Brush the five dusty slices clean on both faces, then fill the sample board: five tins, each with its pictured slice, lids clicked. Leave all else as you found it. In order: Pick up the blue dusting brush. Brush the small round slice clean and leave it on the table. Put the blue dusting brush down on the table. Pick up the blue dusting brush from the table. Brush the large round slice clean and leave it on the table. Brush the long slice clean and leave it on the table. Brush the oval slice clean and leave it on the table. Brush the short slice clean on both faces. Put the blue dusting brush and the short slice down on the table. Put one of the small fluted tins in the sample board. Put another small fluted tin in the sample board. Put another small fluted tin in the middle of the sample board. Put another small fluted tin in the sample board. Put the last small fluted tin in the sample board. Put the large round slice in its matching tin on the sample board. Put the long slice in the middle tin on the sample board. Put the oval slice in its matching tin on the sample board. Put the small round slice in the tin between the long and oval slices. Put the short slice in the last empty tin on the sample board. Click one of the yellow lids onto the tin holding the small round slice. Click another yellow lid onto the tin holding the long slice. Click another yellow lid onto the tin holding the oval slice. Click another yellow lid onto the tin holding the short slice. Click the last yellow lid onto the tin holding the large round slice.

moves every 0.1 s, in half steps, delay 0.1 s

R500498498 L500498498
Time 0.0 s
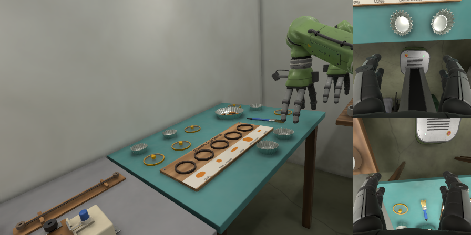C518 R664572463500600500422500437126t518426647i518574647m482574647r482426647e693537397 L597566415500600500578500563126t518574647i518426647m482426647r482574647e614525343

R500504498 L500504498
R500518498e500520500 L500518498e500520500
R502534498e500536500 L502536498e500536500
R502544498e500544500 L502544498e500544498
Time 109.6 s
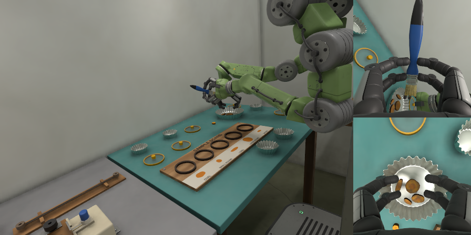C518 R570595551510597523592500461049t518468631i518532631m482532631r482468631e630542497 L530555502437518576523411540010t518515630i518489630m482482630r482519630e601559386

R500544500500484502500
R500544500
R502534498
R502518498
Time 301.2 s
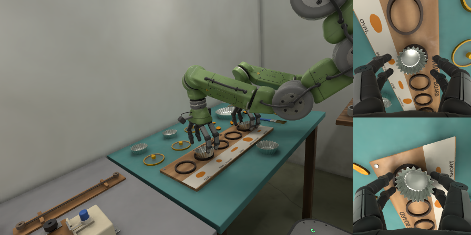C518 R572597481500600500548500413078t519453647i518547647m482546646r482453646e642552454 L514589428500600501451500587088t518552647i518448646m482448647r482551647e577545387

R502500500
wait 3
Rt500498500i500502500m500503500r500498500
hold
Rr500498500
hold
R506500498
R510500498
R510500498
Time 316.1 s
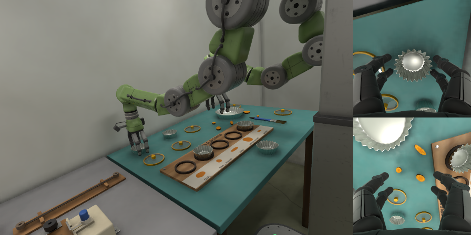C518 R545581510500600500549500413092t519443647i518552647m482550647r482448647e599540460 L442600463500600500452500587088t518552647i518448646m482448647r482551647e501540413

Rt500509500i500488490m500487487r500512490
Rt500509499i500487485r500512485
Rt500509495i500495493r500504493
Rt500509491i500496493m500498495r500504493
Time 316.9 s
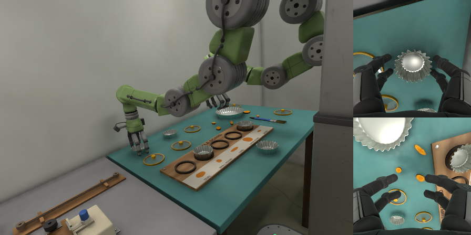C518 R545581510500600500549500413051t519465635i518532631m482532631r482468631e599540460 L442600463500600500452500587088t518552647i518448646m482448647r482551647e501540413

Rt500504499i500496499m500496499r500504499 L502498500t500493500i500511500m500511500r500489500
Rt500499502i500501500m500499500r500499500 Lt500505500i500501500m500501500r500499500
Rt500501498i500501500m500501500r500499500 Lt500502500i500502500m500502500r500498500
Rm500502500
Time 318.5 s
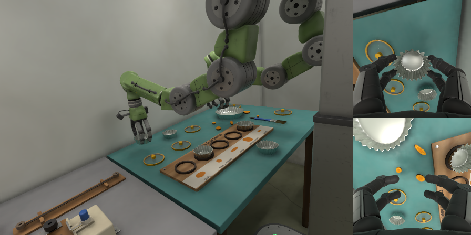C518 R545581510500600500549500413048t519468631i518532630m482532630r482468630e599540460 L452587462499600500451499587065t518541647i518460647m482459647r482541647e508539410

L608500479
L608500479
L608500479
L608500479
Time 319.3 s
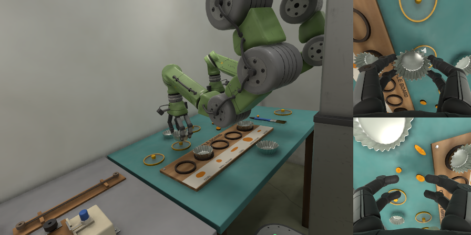C518 R545581510500600500549500413048t519468631i518532630m482532630r482468630e599540460 L496586454499600500451499587065t518541647i518460647m482459647r482541647e534546390

L608500479e529498448
L608502479
L604506479
L598510481
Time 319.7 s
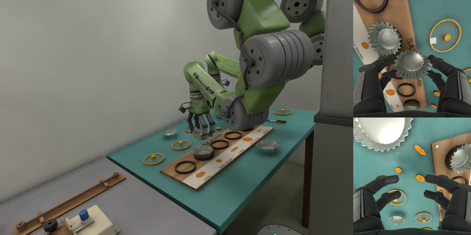C518 R545581510500600500549500413048t519468631i518532630m482532630r482468630e599540460 L518586450499600500451499587065t518541647i518460647m482459647r482541647e541547380

L572526487e500506470
L538546492
L514550494
L504538498
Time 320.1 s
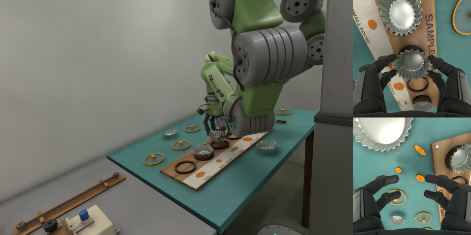C518 R545581510500600500549500413048t519468631i518532630m482532630r482468630e599540460 L533592447499600500452500587065t518541647i518460647m482459647r482541647e541548373

L502520498
L502508498
hold
hold
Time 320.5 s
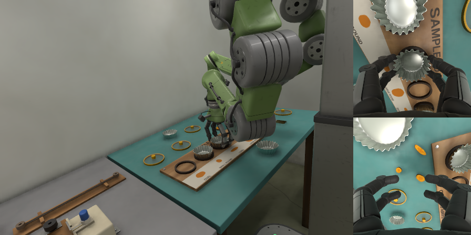C518 R545581510500600500549500413048t519468631i518532630m482532630r482468630e599540460 L533597447500600500451500587065t518541647i518460647m482459647r482541647e541551372

Lt500501500i500499500m500499500r500501500
Lt500507500i500493500m500493500r500507500
Lt500511499i500488500m500489500r500511500
Li500490500
hold
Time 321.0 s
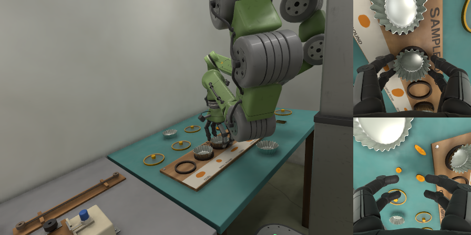C518 R545581510500600500549500413048t519468631i518532630m482532630r482468630e599540460 L533597447500600500451500587081t518549647i518452647m482452647r482548647e541551372

Lt500502500
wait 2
L502498498
L498476500
L494448506
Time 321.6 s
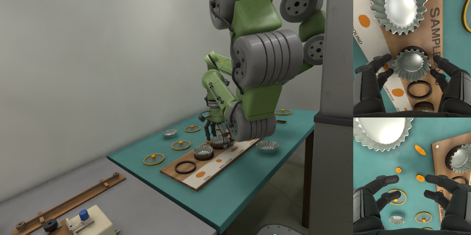C518 R545581510500600500549500413048t519468631i518532630m482532630r482468630e599540460 L533597447500600500451500587088t518552646i518449647m482449647r482551647e541551372

L472448526
L441472553
L419488571
L413492577
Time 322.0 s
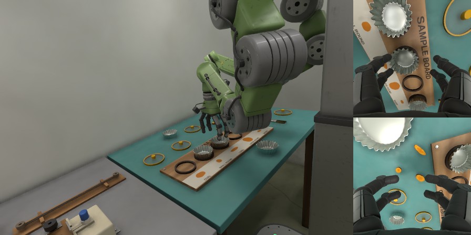C518 R545581510500600500549501413048t519468631i518532630m482532630r482468630e599540460 L527589453500600500452500587088t518552646i518448647m482449647r482551647e541547380

L413492577
L413492577
L413492575
L413492577
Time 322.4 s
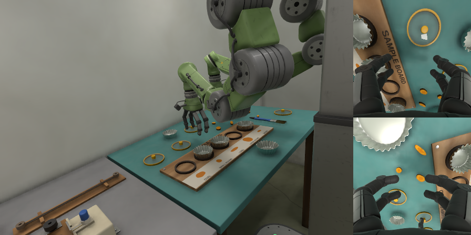C518 R545581511500600500549500413048t519468631i518532630m482532630r482468630e599540460 L509587469501600499452501587088t518552646i518448647m482449647r482551647e534544399

L413492577
L415494577
L417494575
L421492571
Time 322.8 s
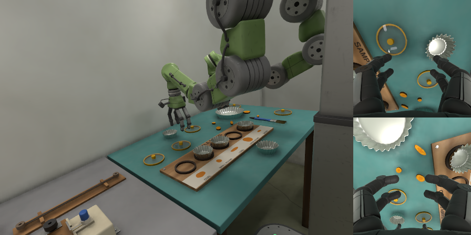C518 R545581510500600500549501413048t519468631i518532630m482532630r482468630e599540460 L490586485501600499452501587088t518552646i518448647m482449647r482551647e523539417

L443492551
L470496526
L492500508
L500498500
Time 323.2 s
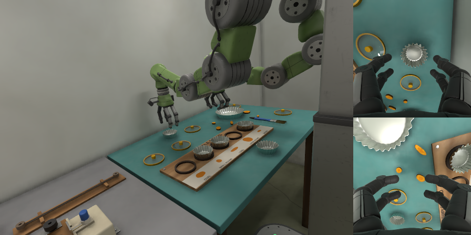C518 R545581511500600500549500413048t519468631i518532630m482532630r482468630e600540459 L478585496501600499452501587088t518552646i518448647m482449647r482551647e514532429

hold
hold
L498536500
L496570500
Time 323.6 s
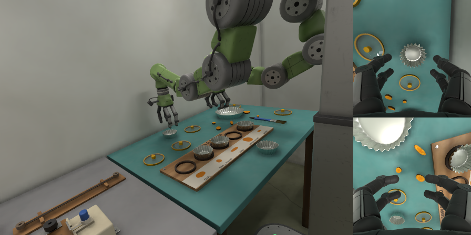C518 R545581510500600500549500413048t519468631i518532630m482532630r482468630e600540459 L478585496500600500452500587088t518552646i518448647m482449647r482551647e514532429

L498578498
L500560498
L500534498502500502500
hold
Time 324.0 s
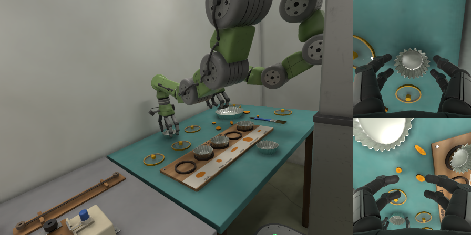C518 R545581510500600500549500413048t519468631i518532630m482532630r482468630e600540459 L477599497500600499452501587088t518552646i518448647m482449647r482551647e514536429

hold
L502498498
Lt500495500i500502500m500503500r500498500
Lt500493500i500508500m500509500r500492500
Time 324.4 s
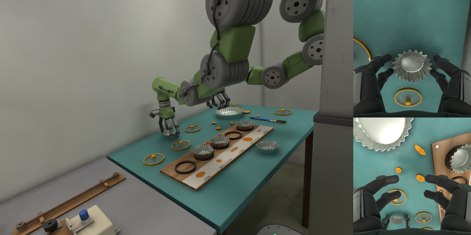C518 R545581510500600500549500413048t519468631i518532630m482532630r482468630e600540459 L477601497499600500452500587088t518552646i518448647m482449647r482551647e514537429

Lt500492500i500511500m500511500r500489500
Lt500492500i500505500m500505500r500495500
Li500505500m500504500r500495500
Lt501500500i500507499m500508499r500493499
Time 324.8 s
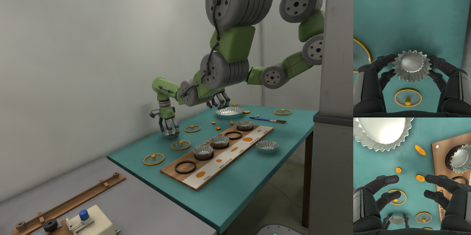C518 R545581510500600500549500413048t519468631i518532630m482532630r482468630e599540460 L477601497499600500452500587069t518542646i518457647m482457647r482543647e514537428

Lt500485498i500529494m500529495r500471494
Lt500496500i500505500m500505500r500495500
R506498504 L500494498t500501500i500494501m500493501r500505501
R532488530 L500476498i500491501m500489501r500509501
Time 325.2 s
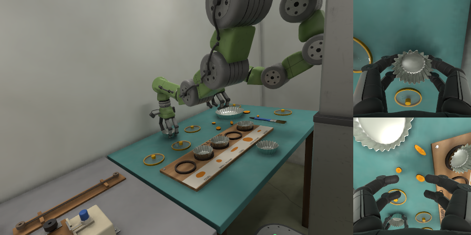C518 R545581510500600500549500413048t519468631i518532630m482532630r482468630e600540459 L477601497499600500452500587056t518537646i518466646m482467646r482534646e514537428

R561480559 L502454498t500504500i500493500
R577476575 L512438494t500501500i500498500m500498500r500502500
R579474579 L528434488
R579472579 L556456475i500501500
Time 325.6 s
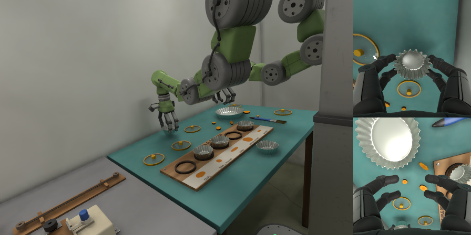C518 R557577523499600500549500413048t519468631i518532630m482532630r482468630e601537462 L478591496499600501451499587066t519541646i518458647m482458647r482541647e515536428

R579474577 L582480465i500501500
R577474577 L597496457m500501500
R577474577 L601498455
R577474579 L603500455
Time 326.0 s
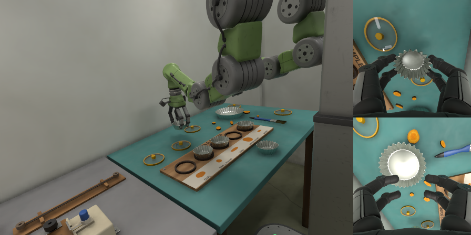C518 R573572540499600500549500413048t519468631i518532630m482532630r482468630e603532470 L495587489499600501451499587066t519541646i518459647m482459647r482541647e523539420

R577474579 L603502455
R575474577 L601502455
R571476571 L601502455
R545482545 L601502455
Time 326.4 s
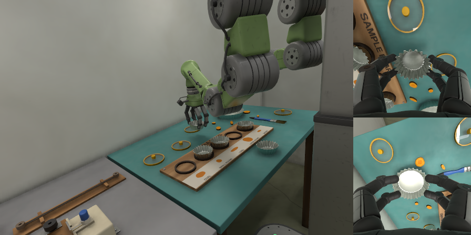C518 R589567556499600499549500413048t519468631i518532630m482532630r482468630e606526482 L516587480499600501451499587066t519541646i518459647m482459647r482541647e533544409

L603502453
L601500453
L599502453
R498498498 L595504457
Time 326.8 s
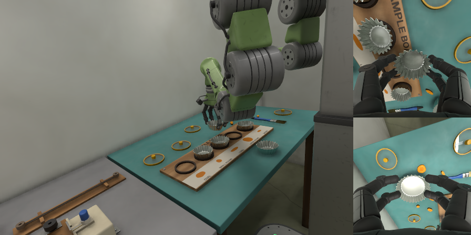C518 R594566560500600500549500413048t519468631i518532630m482532630r482468630e607524487 L537587471499600501451499587066t519541646i518459647m482459647r482541647e540546398

R500500498500500500500 L586512463
L558532475
L528550486
L508548494
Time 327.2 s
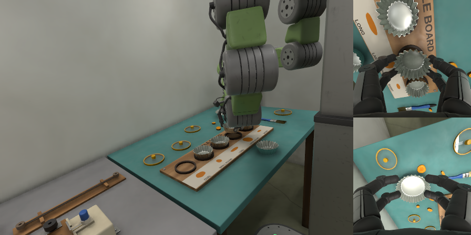C518 R594566560500600500549500413048t519468631i518532630m482532630r482468630e607524487 L552591465499600500451499587066t519541646i518459647m482459647r482541647e542549392

L502534496
L500516498
hold
hold
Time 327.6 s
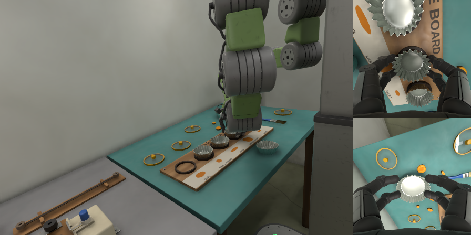C518 R593566560500600500549500413048t519468631i518532630m482532630r482468630e607524487 L552597465499600500451500587065t519541646i518459647m482459647r482541647e542553391

R500498498
hold
hold
R498498496 L498498496
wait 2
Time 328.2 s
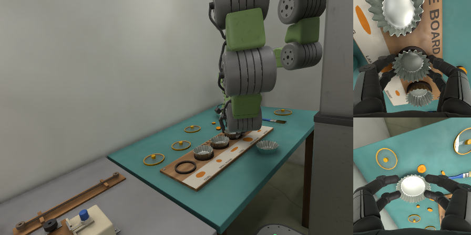C518 R593566560500600500549500413048t519468631i518532630m482532630r482468630e607524487 L552597465499600500452500587065t519541646i518459647m482459647r482541647e542553391

R498498498
L498500498
hold
Lt500506500i500494500m500494500r500506500
Lt500511500i500489500m500489500r500511500
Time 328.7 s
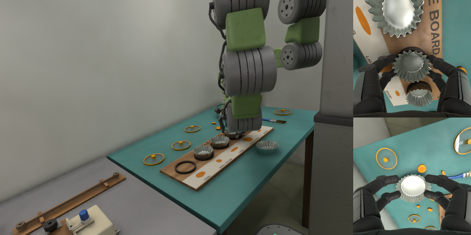C518 R593566561500600500549500413048t519468631i518532630m482532630r482468630e607524487 L552597465499600500452500587065t519541646i518459647m482459647r482541647e542553390

hold
Lt500506500
hold
hold
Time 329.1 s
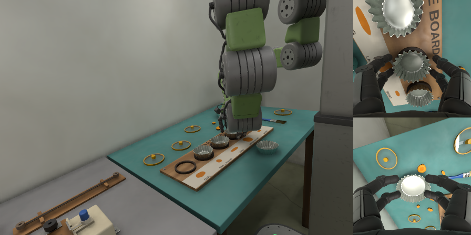C518 R593566560500600500549500413048t519468631i518532630m482532630r482468630e607524487 L552597465499600500452500587087t519552646i518449647m482449647r482551647e542553390

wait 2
R520496490 L500484498
R556494479500502500500 L502458496
R582494469500504500500 L508444490500512500500
R592494465500504500500 L518452480500536500500
